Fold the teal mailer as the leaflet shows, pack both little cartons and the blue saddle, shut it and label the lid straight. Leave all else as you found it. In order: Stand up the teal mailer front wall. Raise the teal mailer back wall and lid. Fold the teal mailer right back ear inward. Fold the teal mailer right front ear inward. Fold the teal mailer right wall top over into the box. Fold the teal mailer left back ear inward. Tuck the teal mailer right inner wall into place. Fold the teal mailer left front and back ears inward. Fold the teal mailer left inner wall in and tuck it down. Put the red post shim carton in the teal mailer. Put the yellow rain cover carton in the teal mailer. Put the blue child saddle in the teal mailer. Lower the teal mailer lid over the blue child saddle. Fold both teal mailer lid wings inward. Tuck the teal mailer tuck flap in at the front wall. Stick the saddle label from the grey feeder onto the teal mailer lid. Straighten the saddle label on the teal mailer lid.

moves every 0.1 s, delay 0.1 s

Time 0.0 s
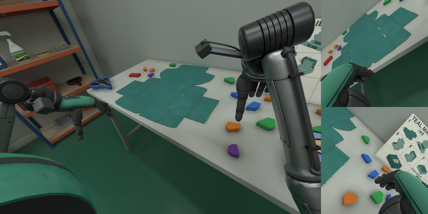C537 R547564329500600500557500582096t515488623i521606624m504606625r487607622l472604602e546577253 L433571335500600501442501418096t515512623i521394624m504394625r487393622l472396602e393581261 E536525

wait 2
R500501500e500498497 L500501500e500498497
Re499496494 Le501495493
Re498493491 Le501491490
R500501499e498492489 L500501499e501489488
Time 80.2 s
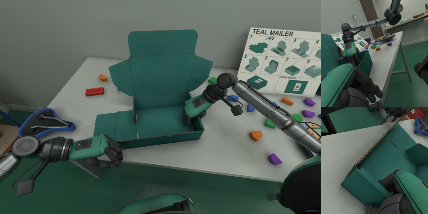C551 R538624332513599505404514474003t517537624i523555625m504554624r488552621l473555610e605577275 L469613288550585486418542462003t513467623i522449626m503449626r487449621l472447609e390578213 E487544

L490497547t501496500
L502497545504501502500
L517498541507502503500t501497500
L531498534511503505500t501497501i499501500
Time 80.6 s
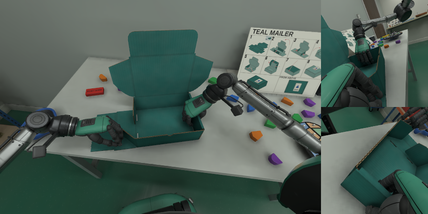C551 R538624332513599505404514474003t517537624i523555625m504554624r488552621l473555610e605577275 L467611306550586487417543464000t514463624i522449626m504449625r488450621l473447609e395584228 E487544

L539499525513503507500t501497501e516505529
L542499513512504508500t501496501
L541500501510505508500t502492497i500504498m500501499
L536501491506506506500t503480492i499510496m500505498
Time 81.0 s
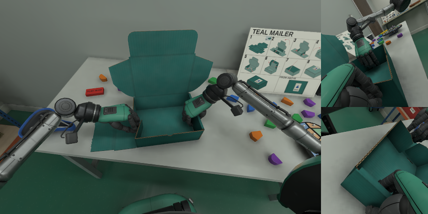C551 R538624332513599505404514474003t517537624i523555625m504554624r488552621l473555610e605577274 L479611316543590498413541473000t514461625i521449626m504450625r488449621l472447609e402587240 E487544

L531501486502506504500t502489496i499506498m500503499
L521501488500504503500t501498499i500502499m500501500
L509501495t501499499
hold
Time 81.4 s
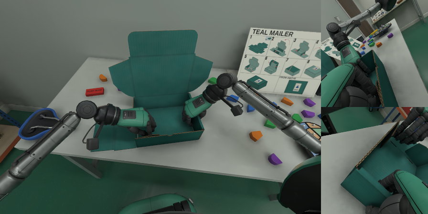C551 R538624332513599505404514474003t517537624i523555625m504554624r488552621l473555610e605577275 L493611312535594501408535484000t514458624i521449626m504451625r488449621l472447609e406589244 E487544

hold
L490498509498498498500i500499500
L476495521497495496500
L465486521498495495500
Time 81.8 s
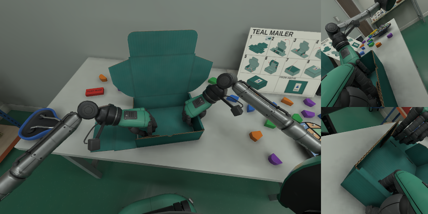C551 R538624332513599505404514474003t517537624i523555625m504554624r488552621l473555610e605577275 L493611313535594501408535483000t514461624i521452625m504451625r488449621l472447609e406589244 E487544

L463477509500496496500
L460476498503495494500t501496498i501499500
L457480493506492490500
L454484491509489486500
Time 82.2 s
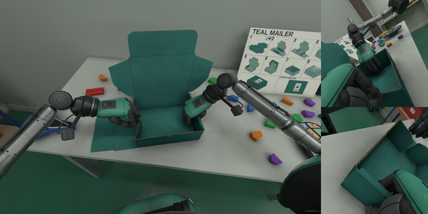C551 R538624332513599505404514474003t517537624i523555625m504554624r488552621l473555610e605577274 L477603317542591504412542477000t514461624i521452625m504451625r488449621l472447609e399585239 E487544

L454486491510488484500i500498500
L467492494507491488500
L485498498t501497499
hold
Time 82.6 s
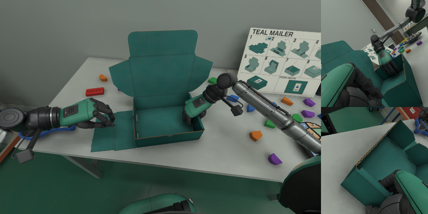C551 R539624332513599505404514474003t517537624i523555625m504554624r488552621l473555610e605577275 L461596313557579523426561471000t514461623i521452625m504451624r488449621l472447609e394583219 E487544

hold
L501501502
hold
hold
L501501502
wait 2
R502504499 L483498499501498497500t500496499
